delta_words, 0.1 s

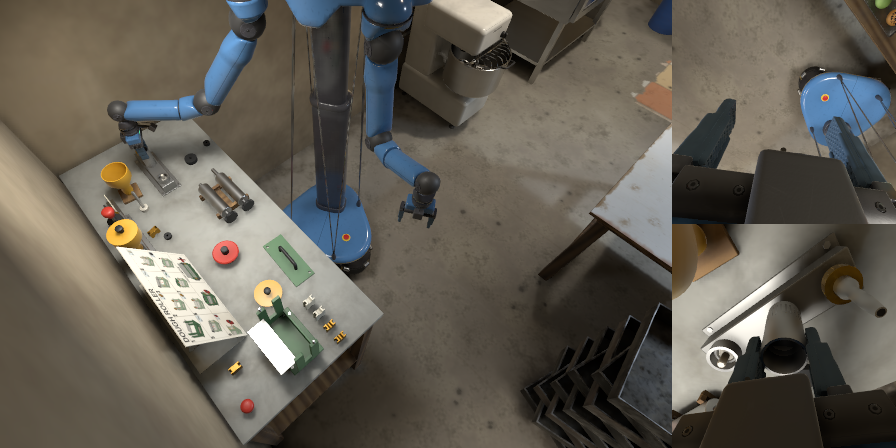R -783 1252 1086, 1 100 0, -31 0 95, 43. L 298 1206 732, 0 100 0, -97 0 26, 94. Base. Camera 1380, 1 86 51, 100 -1 0

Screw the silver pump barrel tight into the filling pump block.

R left 1 up 1 tipaway 1 cw 28 close 10 L right 0 B500500500
